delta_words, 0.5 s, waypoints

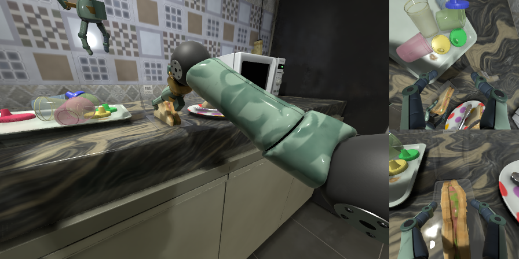R -78 62 366, -42 53 74, 87 0 50, 45, tips 0 -28 97, 0 28 97. L -256 -86 398, -19 93 32, 19 -29 94, 46, tips 0 29 97, 0 -28 97. Camera 103, 0 33 94, 100 0 0

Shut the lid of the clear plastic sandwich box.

R right 20 up 32 near 29 ccw 1 open 1t500500500i500500500 L right 13 down 6 away 29 tipaway 4 ccw 6 tipright 1 open 1t500500500i500500500
